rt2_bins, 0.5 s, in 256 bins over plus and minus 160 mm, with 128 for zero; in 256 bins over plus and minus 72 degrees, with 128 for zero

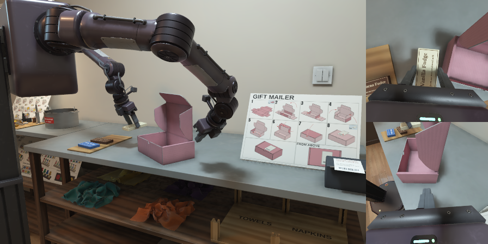R 529 -234 111, 5 74 -67, 100 -2 6, 0. L 462 169 118, 42 4 -90, 10 -100 0, 54. Base. Camera -149 -1012 378, 60 78 -19, 79 -62 -2

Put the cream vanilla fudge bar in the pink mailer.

0 128 127 128 128 128 128 255 126 25 130 129 127 112 152 128 128 128
